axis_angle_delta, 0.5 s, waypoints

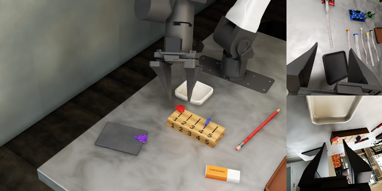R 262 -341 747, 51 29 -81, -30 94 15, 39. L 318 373 813, 55 -52 -65, -41 -85 33, 75. Camera 870 -51 1275, -66 -42 -62, -55 84 2

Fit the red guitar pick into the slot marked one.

right position: -0.2 -0.4 -0.9; rotation: -0.01 -0.56 0.83 26.7; gripper: 3.6
